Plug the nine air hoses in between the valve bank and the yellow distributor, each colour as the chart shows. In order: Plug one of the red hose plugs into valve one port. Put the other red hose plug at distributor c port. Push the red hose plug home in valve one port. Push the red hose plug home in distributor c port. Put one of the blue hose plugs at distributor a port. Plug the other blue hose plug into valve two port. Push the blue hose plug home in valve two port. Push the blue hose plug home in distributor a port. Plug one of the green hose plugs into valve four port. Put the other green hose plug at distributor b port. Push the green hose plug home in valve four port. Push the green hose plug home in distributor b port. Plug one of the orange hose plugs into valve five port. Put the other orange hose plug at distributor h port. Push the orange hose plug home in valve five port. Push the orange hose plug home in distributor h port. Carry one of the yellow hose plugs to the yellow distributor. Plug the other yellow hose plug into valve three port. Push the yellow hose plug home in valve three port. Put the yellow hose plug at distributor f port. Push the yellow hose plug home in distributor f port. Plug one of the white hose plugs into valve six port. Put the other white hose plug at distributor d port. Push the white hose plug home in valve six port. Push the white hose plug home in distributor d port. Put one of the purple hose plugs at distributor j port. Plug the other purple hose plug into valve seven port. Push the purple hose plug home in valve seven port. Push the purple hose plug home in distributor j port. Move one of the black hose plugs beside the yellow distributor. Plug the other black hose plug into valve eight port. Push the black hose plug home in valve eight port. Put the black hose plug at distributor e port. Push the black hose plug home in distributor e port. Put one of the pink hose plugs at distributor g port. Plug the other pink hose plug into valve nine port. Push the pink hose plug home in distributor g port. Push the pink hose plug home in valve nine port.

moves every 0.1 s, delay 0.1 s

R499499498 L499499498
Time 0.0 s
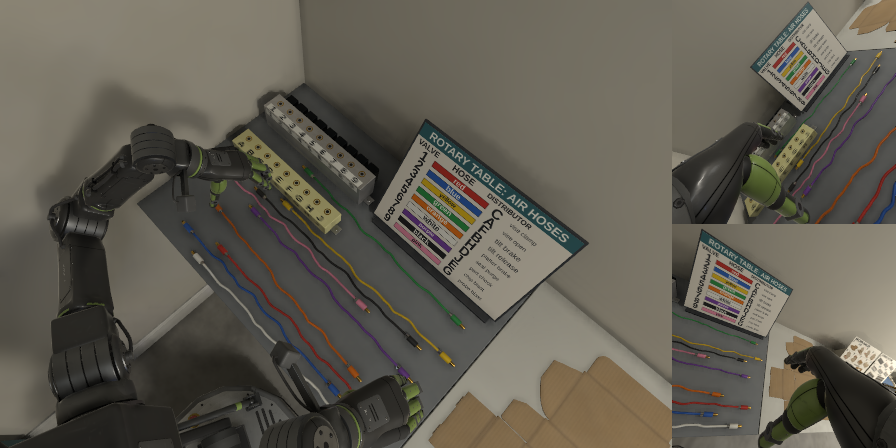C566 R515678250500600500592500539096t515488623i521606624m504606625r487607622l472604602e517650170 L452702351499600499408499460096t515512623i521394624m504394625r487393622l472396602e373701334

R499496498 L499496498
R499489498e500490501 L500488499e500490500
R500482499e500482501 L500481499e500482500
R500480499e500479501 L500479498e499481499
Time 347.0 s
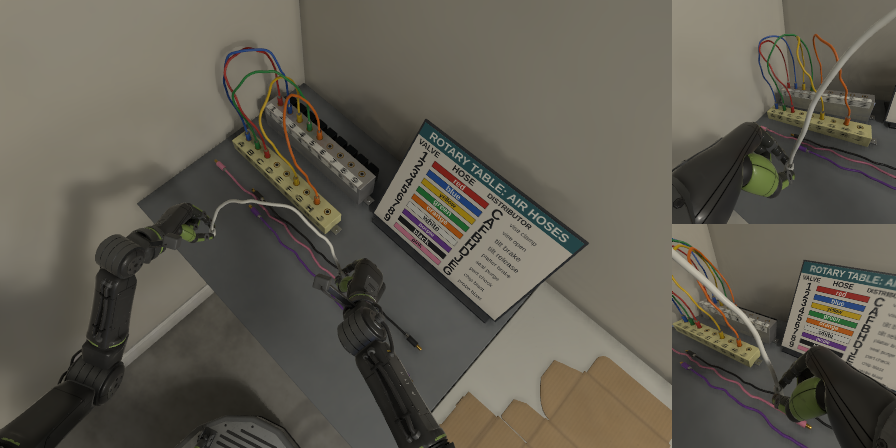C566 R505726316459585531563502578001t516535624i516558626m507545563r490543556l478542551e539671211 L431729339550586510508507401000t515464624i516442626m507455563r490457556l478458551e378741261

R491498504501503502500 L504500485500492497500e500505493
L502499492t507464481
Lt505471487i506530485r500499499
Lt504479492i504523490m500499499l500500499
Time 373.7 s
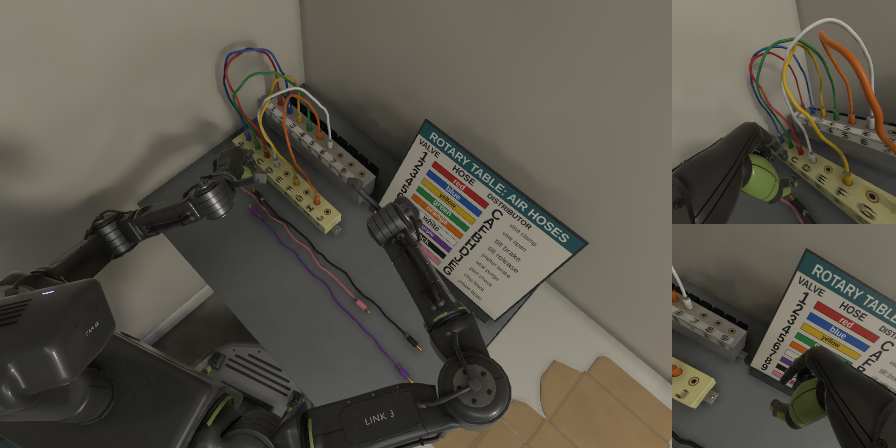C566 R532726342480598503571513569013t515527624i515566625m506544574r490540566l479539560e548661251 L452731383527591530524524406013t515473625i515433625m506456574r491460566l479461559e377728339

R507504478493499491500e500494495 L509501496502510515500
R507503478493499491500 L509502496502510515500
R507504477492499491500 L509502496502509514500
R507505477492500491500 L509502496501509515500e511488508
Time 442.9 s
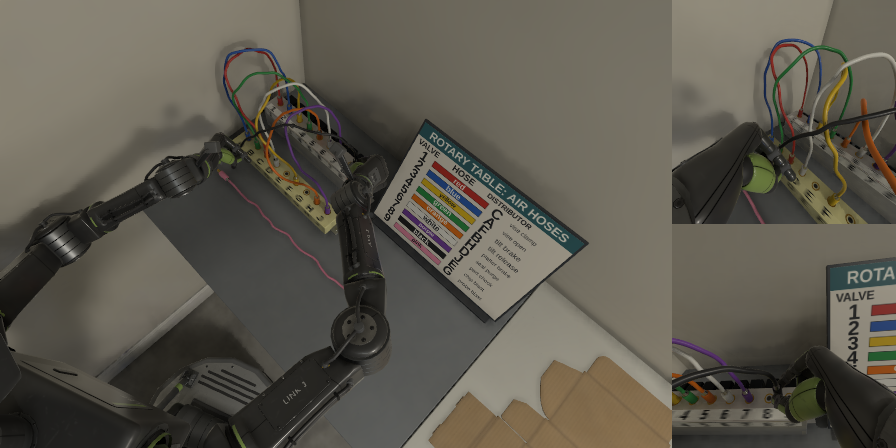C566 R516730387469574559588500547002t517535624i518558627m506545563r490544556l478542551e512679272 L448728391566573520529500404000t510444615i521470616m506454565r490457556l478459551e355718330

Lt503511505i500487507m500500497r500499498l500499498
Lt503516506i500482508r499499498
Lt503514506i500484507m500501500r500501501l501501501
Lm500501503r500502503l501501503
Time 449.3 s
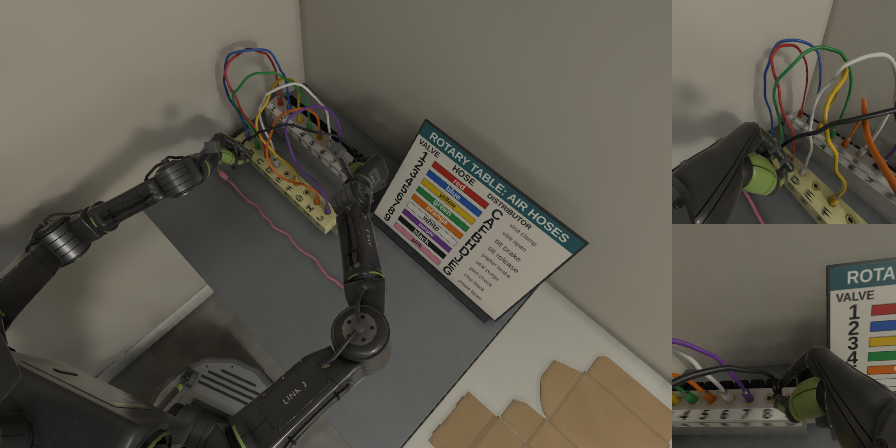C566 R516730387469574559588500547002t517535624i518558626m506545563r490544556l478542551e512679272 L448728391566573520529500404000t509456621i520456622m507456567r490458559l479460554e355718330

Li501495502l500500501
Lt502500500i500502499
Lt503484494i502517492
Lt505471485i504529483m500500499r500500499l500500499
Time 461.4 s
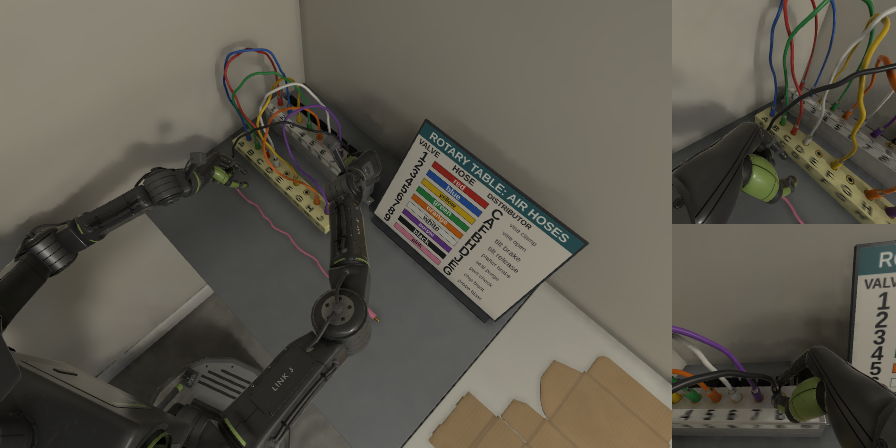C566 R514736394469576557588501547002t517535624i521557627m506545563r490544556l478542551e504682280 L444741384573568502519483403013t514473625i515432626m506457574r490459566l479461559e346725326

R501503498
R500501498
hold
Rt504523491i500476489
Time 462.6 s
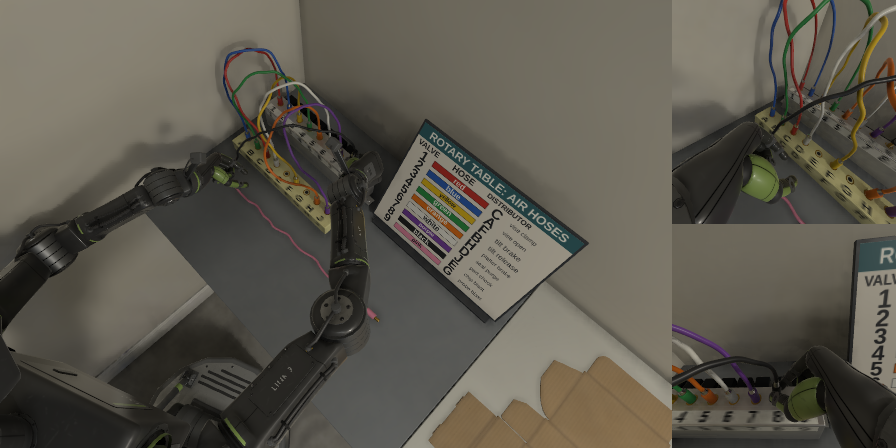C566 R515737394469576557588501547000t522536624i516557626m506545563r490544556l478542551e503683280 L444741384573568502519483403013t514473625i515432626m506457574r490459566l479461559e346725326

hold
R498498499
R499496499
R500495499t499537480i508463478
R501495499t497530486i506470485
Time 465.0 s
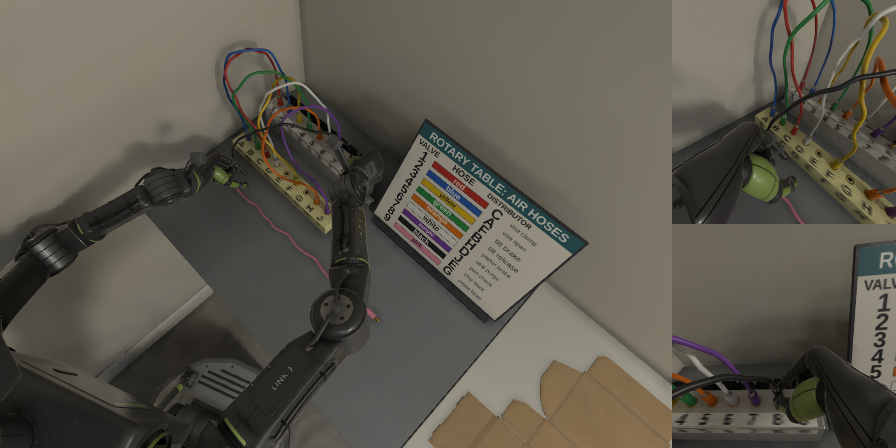C566 R515736394469576557588501547002t514534624i516557626m507545563r489544555l478542550e503682280 L444741384573568502519483403013t514473625i515432626m506457574r490459566l479461559e346725326

hold
hold
R497498498
R496497498
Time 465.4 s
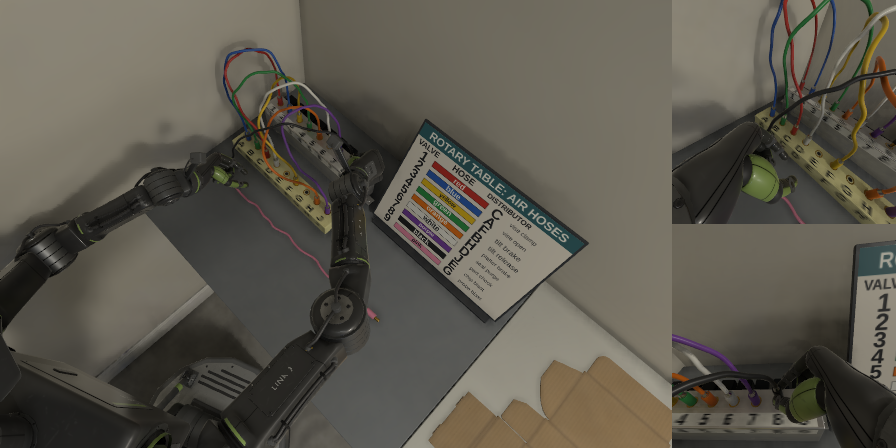C566 R515736394469576557588501547002t515535624i516557626m507545563r489544555l477542550e503682280 L444741384573568502519483403013t514473625i515432626m506457574r490459566l479461559e346725326

R496497498
R497498499
R498499499
R498499498
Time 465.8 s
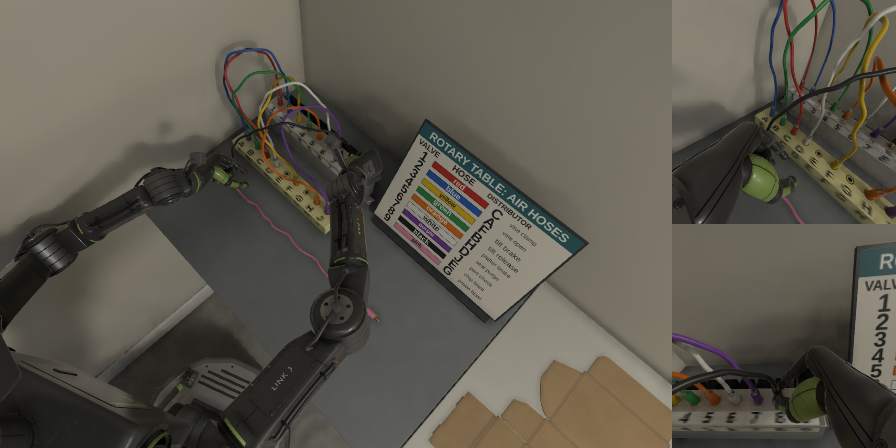C566 R514735395469576557588501547002t515535624i516557626m507545563r489544555l477542550e503682280 L444741384573568502519483403013t514473625i515432626m506457574r490459566l479461559e346725326

hold
hold
hold
hold
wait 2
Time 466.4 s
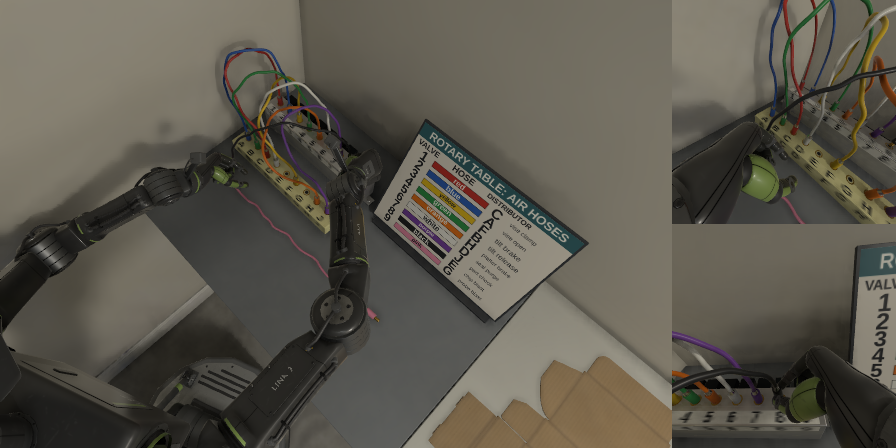C566 R514735394469576557588501547002t515535624i516557626m507545563r489544555l477542550e503682280 L444741384573568502519483403013t514473625i515432626m506457574r490459566l479461559e346725326

hold
hold
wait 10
R499499499
R500500499
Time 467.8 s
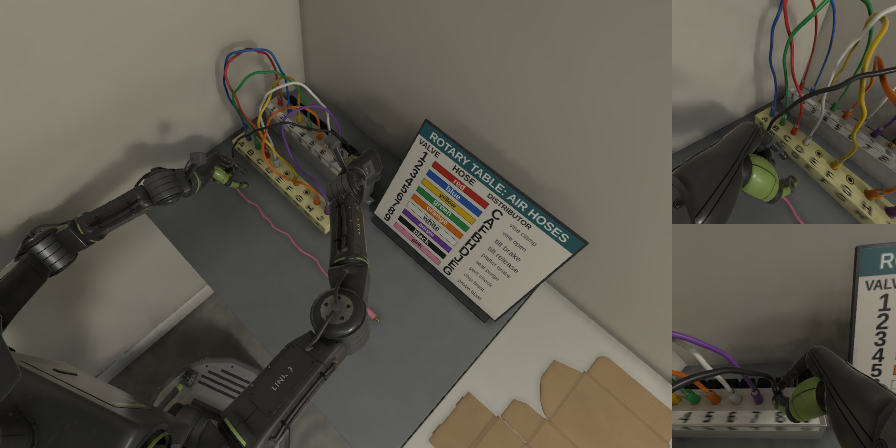C566 R514735394469576557588501547002t515535624i516557626m507545563r489544555l477542550e503682280 L444741384573568502519483403013t514473625i515432626m506457574r490459566l479461559e346725326

hold
R499501498
R499502498
R499502498
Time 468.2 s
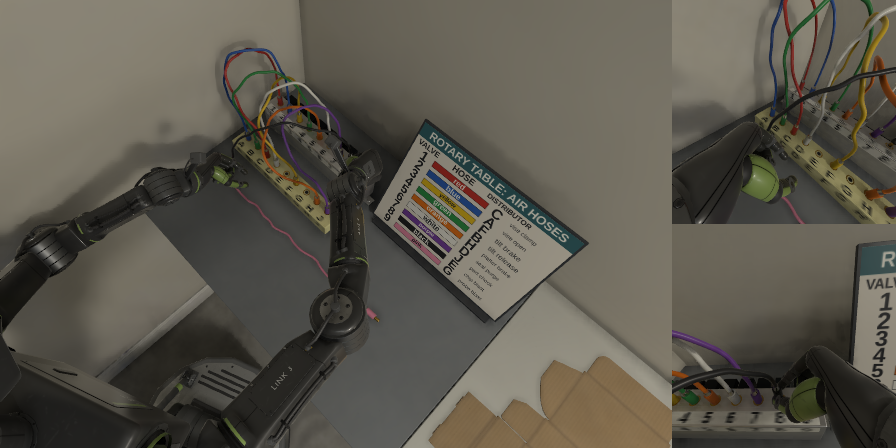C566 R514736395469576557588501547002t515535624i516557626m507545563r489544555l477542550e503683280 L444741384573568502519483403013t514473625i515432626m506457574r490459566l479461559e346725326

hold
hold
hold
hold
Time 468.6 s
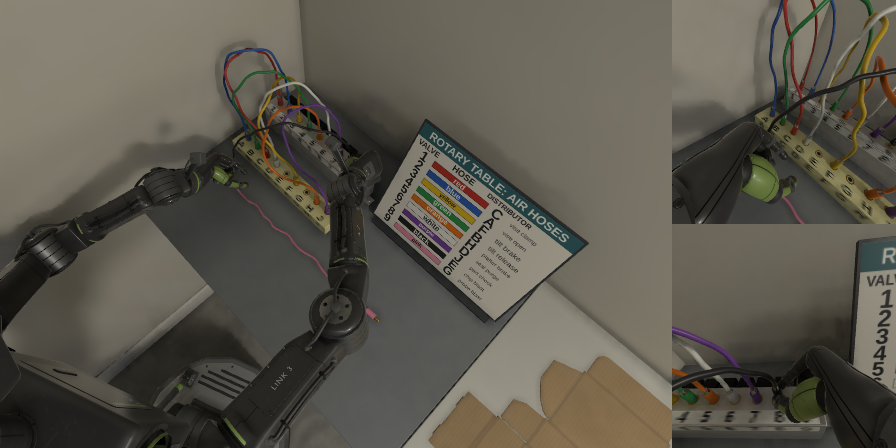C566 R514737395469576557588501547002t516535624i516557626m507545563r489544555l477542550e503683280 L444741384573568502519483403013t514473625i515432626m506457574r490459566l479461559e346725326

R499502497
R499504497
R499506497t503522491i504480492r500500501
R498508497t503526489i505476490
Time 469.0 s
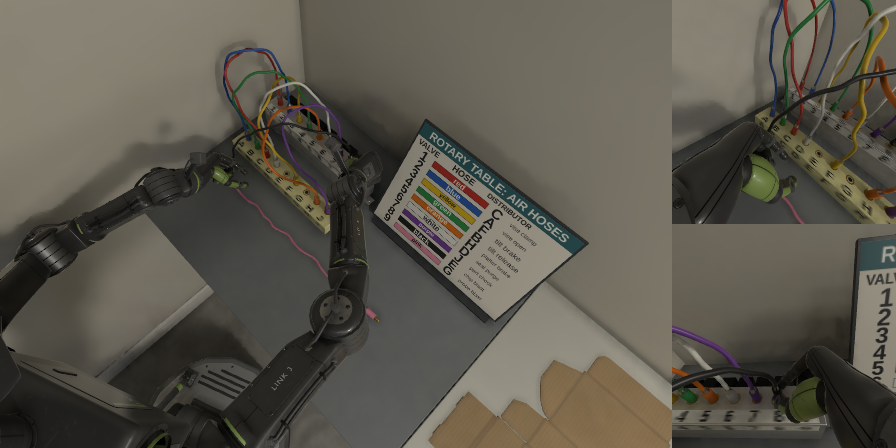C566 R514737394469576557588500547002t516535624i516557626m507545563r489544555l477542550e503684280 L444741384573568502519483403013t514473625i515432626m506457574r490459566l479461559e346724326

Rt503529487i504472487
Rt503532485i503468483
Rt505534483i507465481
R498504498t505537480i508462478
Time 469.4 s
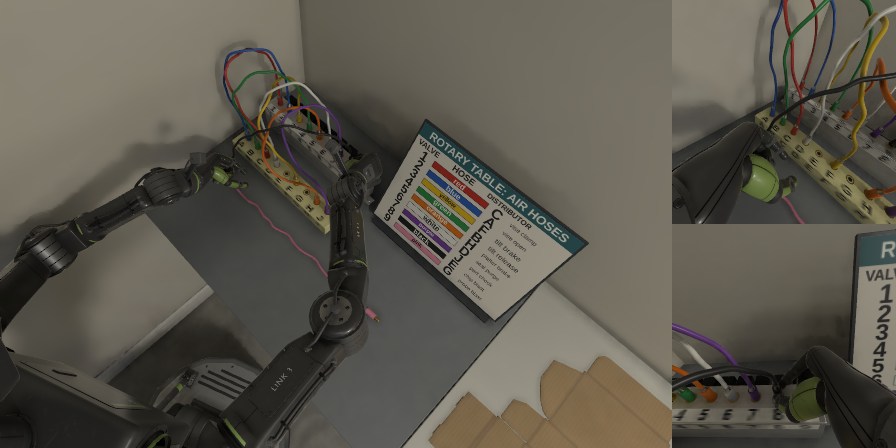C566 R514738394469576557588500547000t516536624i516557626m507545563r489544556l478542550e503684280 L444741384573568502519483403013t514473625i515432626m506457574r490459566l479461559e346724326

hold
hold
hold
hold
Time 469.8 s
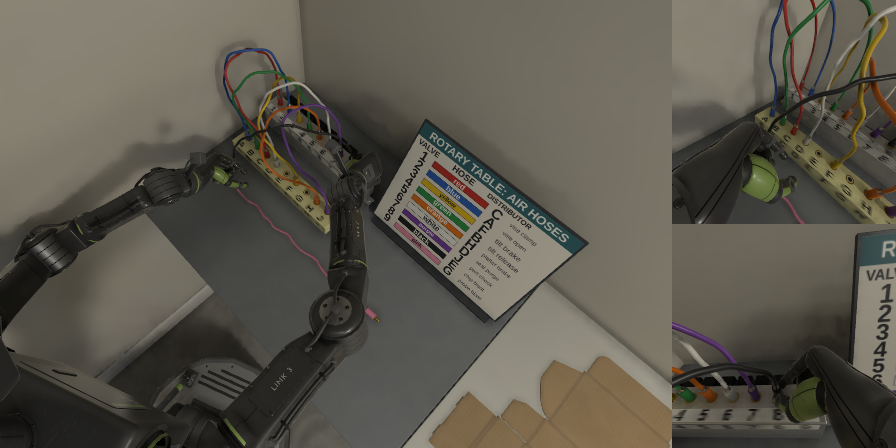C566 R514738394469576557588500547000t516537624i516558626m507545563r489544556l478542550e503684280 L444741384573568502518483403013t514473625i515432626m506457574r490459566l479461559e346724326

hold
R498503498t503528487i505470485
R499501498t501510497i502489497
R499499498t500499500i500501500
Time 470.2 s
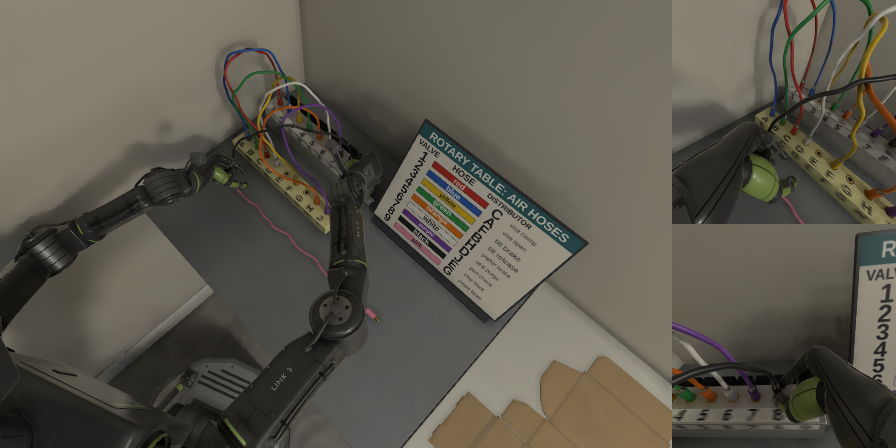C566 R514738394469576557588500547000t516536624i517558626m507545563r489544556l478542550e503684280 L444741384573568502519483403013t514473625i515432626m506457574r490459566l479461559e346724326

R499496498499500500500t500497500i499503500
R499490498t500495499i499504499
R500484498t500493500i499507499m500498503r500498503l501499503e500489500
R501487497t499494500i499505499m500499504r500499503e500492502
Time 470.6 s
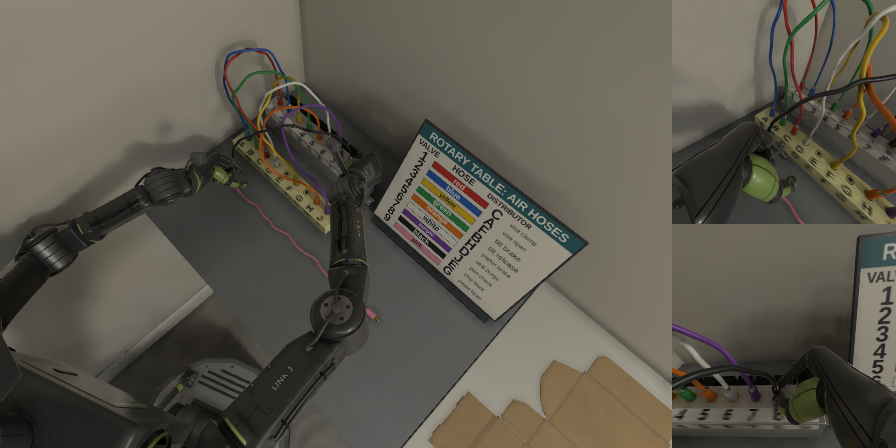C566 R514736394469576556588501547006t516532624i516561626m507545563r489543556l478541551e504681280 L444741384573569502519483403013t514473625i515432626m506457574r490459566l479461559e346724326

Rt499498501i499502500m500499507r500499505l501498506
Rm500500504r500499503l500499503
Ri500499500m500498505r501497504
Rt500506500i501493500m500500505r500498505l501500504
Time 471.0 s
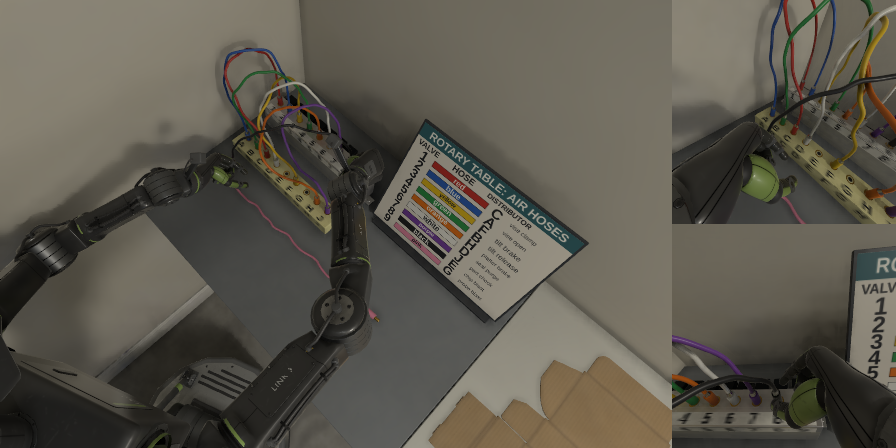C566 R515734394469576556588501547011t515528624i515565626m507544569r490541561l478539556e504681279 L444741384573568502519483403013t514473625i515432626m506457574r490459566l479461559e346724326

R497499500r500499504
R496500502501500500500t500505500i501493500
R496499501t500504500i501493500
R498497499t500499500i501494500
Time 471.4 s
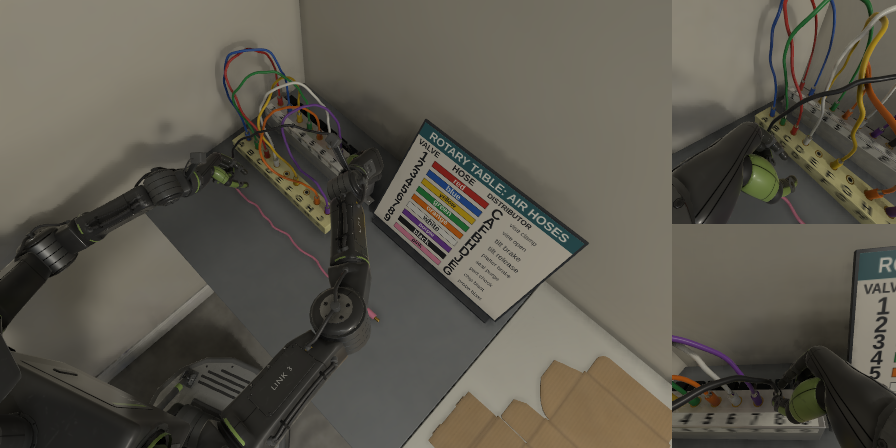C566 R514734395469576557588501547002t515534624i516558626m507544574r490540566l479539559e503681280 L444741384573568502519483403013t514473625i515432626m506457574r490459566l479461559e346724326

Rt500504499i500494498
R498499499t501507497i501492496m500500498r500501498l500500498
R498500499t501510498i501492497m500500497r500500497
R499501498m500500497l500500497
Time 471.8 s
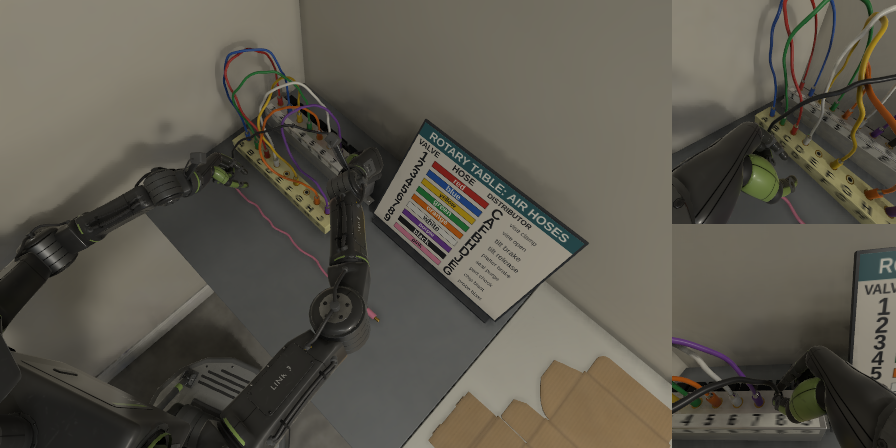C566 R514734395469576557588501547000t515535624i516555625m507544573r490540565l479539559e503681280 L444741384573568502519483403013t514473625i515432626m506457574r490459566l479461559e346724326

R499503498m500500497r500500497
R500507498l500501498
R500510497i501492497r500501498
R499513497i501492497
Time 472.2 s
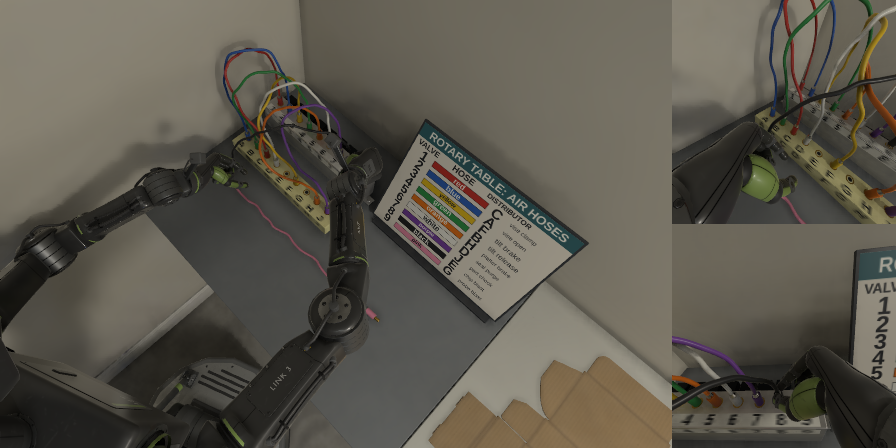C566 R514734395469575558588500547000t516536625i516554626m507544569r490540562l478540556e503682280 L443740383573568502519483403013t514473625i515432626m506457574r490459566l479461559e346724326

R499517497r500501500
R499520496
R498523496m500500501r500500501l501499501
R497524496
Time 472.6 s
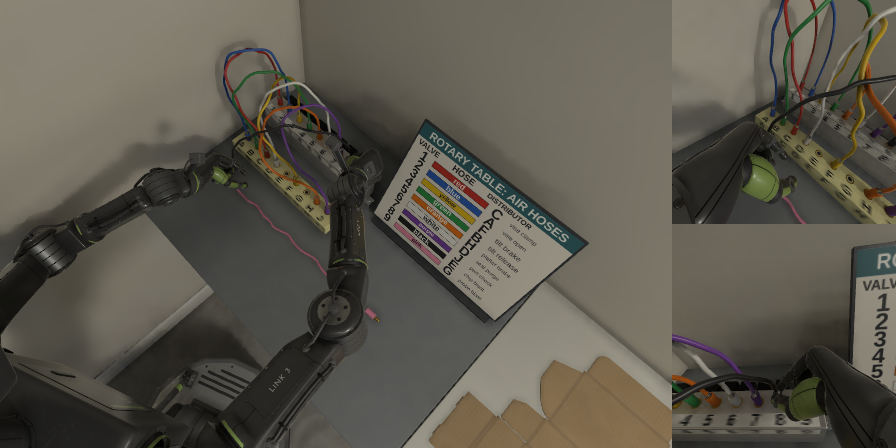C566 R515736394469575559588500547000t518535625i516554625m507544569r490541561l478540555e503684280 L443740383573568502518483403013t514473625i515432626m506457574r490459566l479461559e346724326

R496521497
hold
hold
R497511498 L497500497501497501500
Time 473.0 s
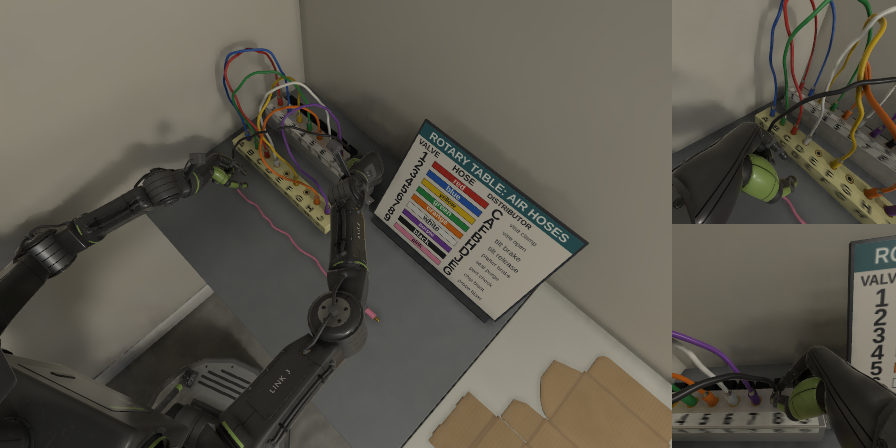C566 R515737394469574559588499547000t519535625i516554625m507544570r490541562l479539556e503684280 L443740383573568502518483403013t514473625i515432626m506457574r490459566l479461559e346724326

R499503499t496505498i500497499m500500501r500500501l500500501 L492500493501493501500
R499499499t497498499i499506500m500500503r500500502l500500502 L488499490502490502500
R498495496t498493499i499512500m500500504 L486497488503489503500
R497489486500503500500t498492500i499513500m500500502r500500502l500500502 L485498488503488503500
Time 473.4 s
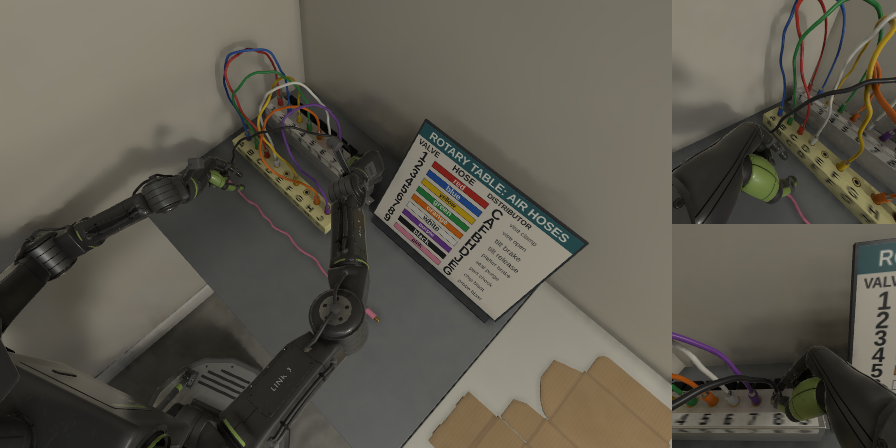C566 R515736394469576557588501547001t517534624i516556625m507544572r490541564l479539558e504683280 L439741381570570512530486406013t514473625i515432626m506457574r490459566l479461559e345728323

R497482475501506500500m499500501r500500502e521482480 L484499492503487503500
R497475466501507501500t499498500i499503500e524478474 L483501499502488503500e500502498
R499471463499507503500e523478472 L483503506502488503500e501500500
R505471473495501506500 L482504512503487503500e502500500
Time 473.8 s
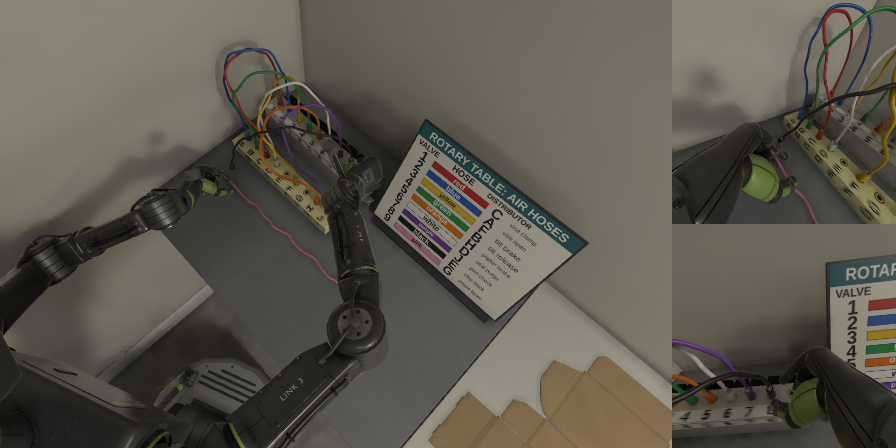C566 R514729386473575560591501541013t515527624i515567625m506544574r490541565l478539559e512676271 L433741379564572526546490412013t514473625i515433626m506457574r490459566l479461559e344729322

R511472486491495510500 L482505514503487503500
R515472494489492512500 L482506515503488503500
R514473496490491511500 L482506514502488503500
R509478496492492509500 L485504511502490502500
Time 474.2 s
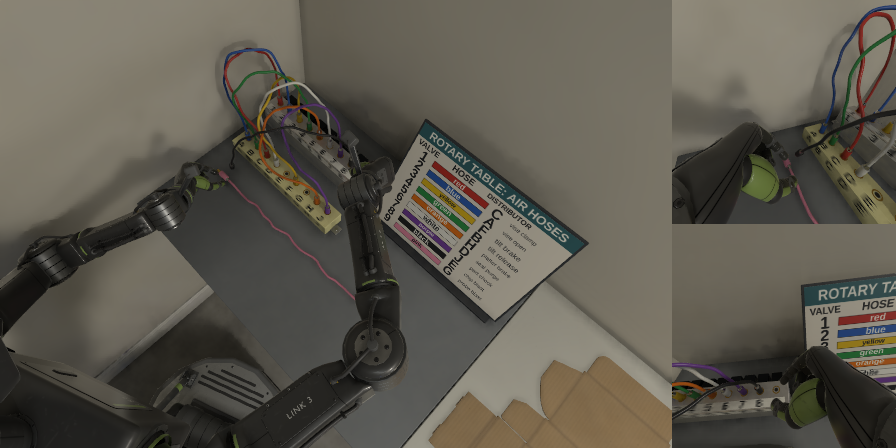C566 R519716377459577548588520543012t515528624i515567625m506544574r490541566l478539559e515668266 L424744387553574542564497423013t514473625i515433626m506457574r490459566l479461559e345730321

R505484496494494506500 L489502507502493502500
R502491497497497503500 L493500503501496501500
L498499500
hold
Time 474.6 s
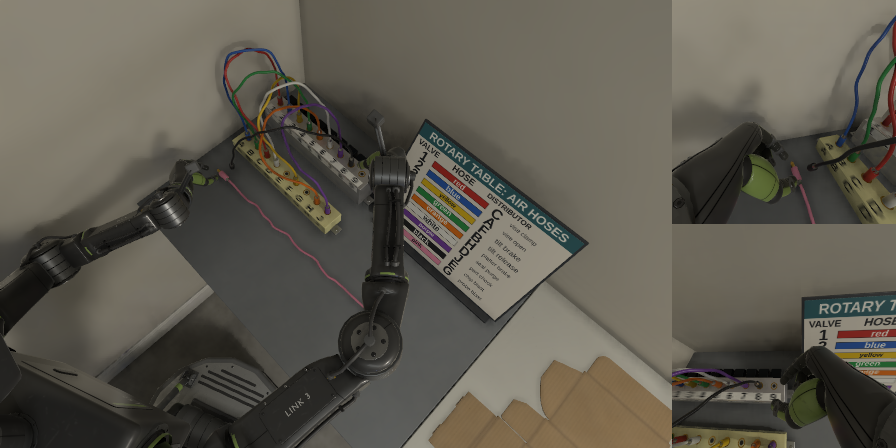C566 R522711376449577539583530548012t515528624i515567625m506544574r490541566l478539559e514668268 L420745390547574548571500430013t514473625i515433626m506457574r490459566l479461559e346730321

hold
L499499499
hold
L500501501502501501500
L501504503505502503500
L502508505508504506500
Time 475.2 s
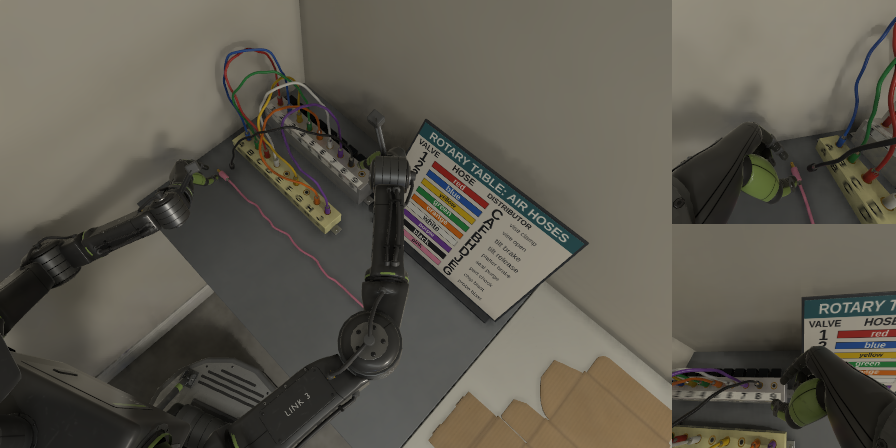C566 R522711376449577540583530547012t515528624i515567625m506544574r490541566l478539559e514668268 L420746390547574549570503429013t514473625i515433626m506457574r490459566l479461559e346730321

L503512507511506508500e498499501
L504514509513506508500e499499501
L504515511513506508500
L505515510512505507500
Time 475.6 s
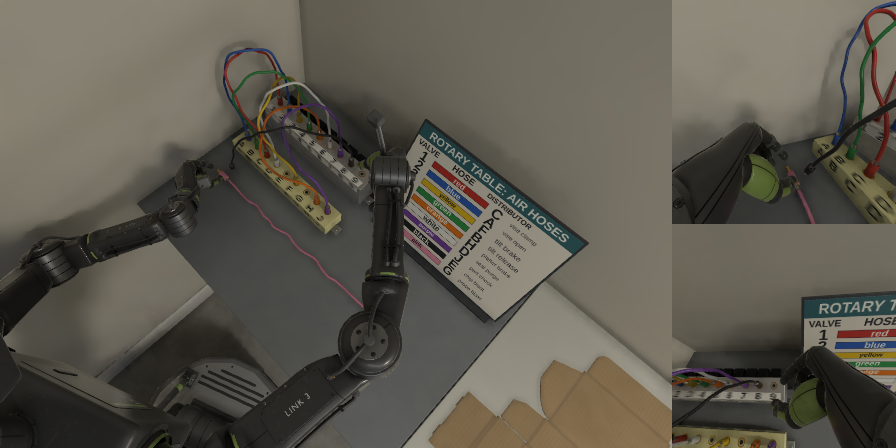C566 R522711376449577540583530547012t515528624i515567625m506544574r490541566l478539559e514668268 L422751395542570557563523426013t514473625i515433626m506457574r490459566l479461559e346730321

L506513508509504506500
L504509505505503504500
L501503502
hold
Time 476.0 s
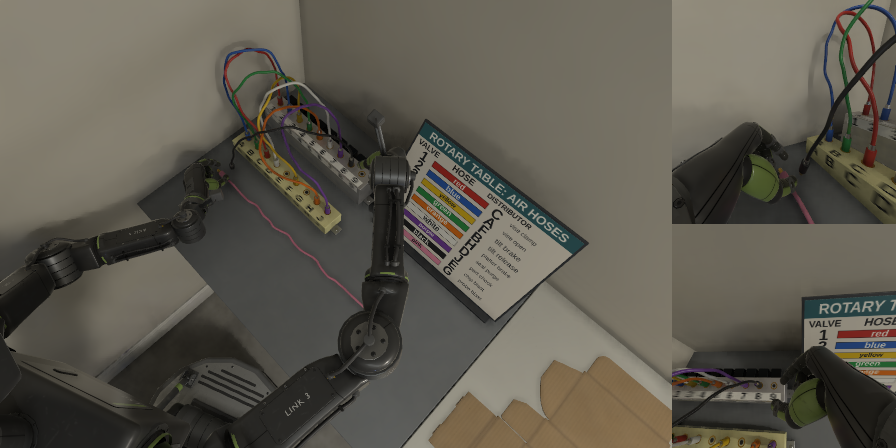C566 R522711376449577540583530547012t515528624i515567625m506544574r490541566l478539559e514668268 L424757399540567563556536426013t514473625i515433626m506457574r490459566l479461559e347731321

hold
L505499504501500499500t501498500i500502500
L511499508
L513499508501500499500
